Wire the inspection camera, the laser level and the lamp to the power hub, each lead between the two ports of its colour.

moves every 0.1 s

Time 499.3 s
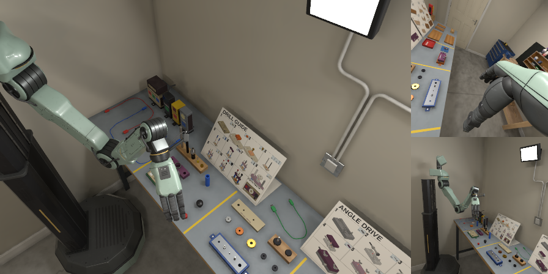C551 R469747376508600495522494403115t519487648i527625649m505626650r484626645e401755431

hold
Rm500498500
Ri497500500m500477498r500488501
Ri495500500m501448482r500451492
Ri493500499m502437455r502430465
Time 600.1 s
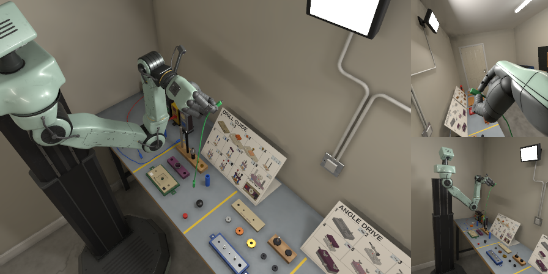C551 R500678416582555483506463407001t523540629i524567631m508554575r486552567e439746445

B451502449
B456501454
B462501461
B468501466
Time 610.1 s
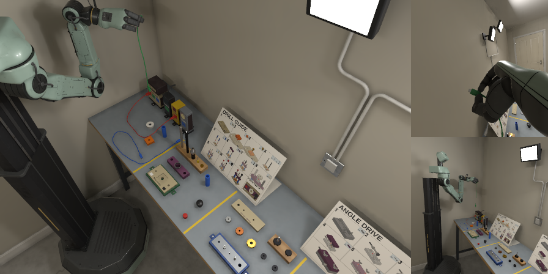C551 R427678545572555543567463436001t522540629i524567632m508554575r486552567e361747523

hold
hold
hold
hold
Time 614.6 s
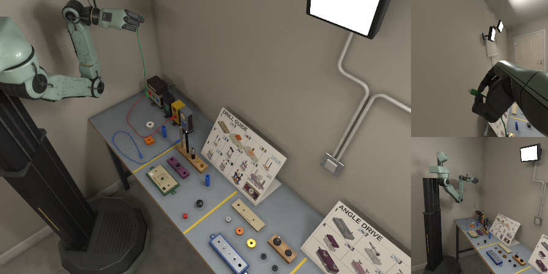C551 R427678545572555543567463436001t522540629i524567632m508554575r486552567e361747523

hold
hold
R500504503
R499509507501500501500
R499513511501499501500
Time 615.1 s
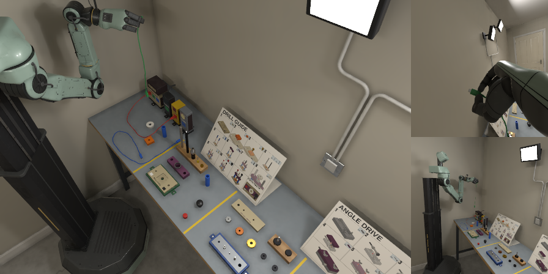C551 R427680546572555544567463435001t522540629i524567632m508554575r486552567e360748522

R499517514501499501500
R499521517502499502500
R498524520503499502500
R498528523503498503500
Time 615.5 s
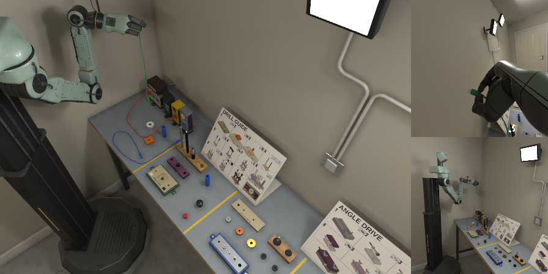C551 R427689554570555546569467435001t522540629i524567632m508554575r486552567e358753518

R498532526503498503500t502511495i503488492
R498535528503498503500
R498539530503498503500t502513494i502486491
R497542529503499503500t502515493i501485490
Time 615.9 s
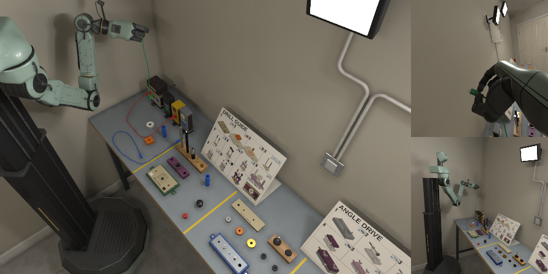C551 R426705567566556550572473436001t523540629i526567631m508554575r486552567e355758512

R496543527503499503500t502517492i502483489
R496544524503499504500t502519491i503481488
R496546521503499503500t503520489i503480486
R495548514502500503500
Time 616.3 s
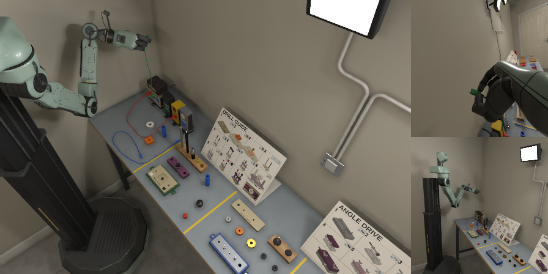C551 R424725578563556553573479435001t523540629i525567631m508554575r486552567e352763505

R493550506501502503500t503521489i504480486
R488549499501502503500
R484547493500502503500t502519490i504481487
R480544488498502504500t503520490
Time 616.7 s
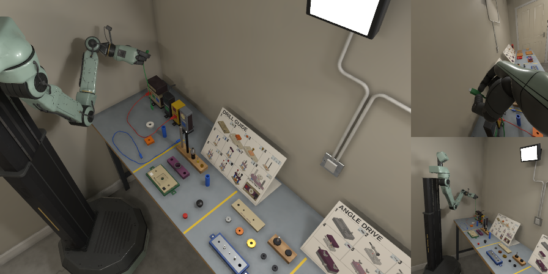C551 R419747578563558552572483432001t523540629i525567631m508554575r486552567e348769495

R476542484497502505500t503518491i504482488
R476541481497502506500t503520490i504481487
R477540480496502506500t503521489i504480486
R481542481495502507500
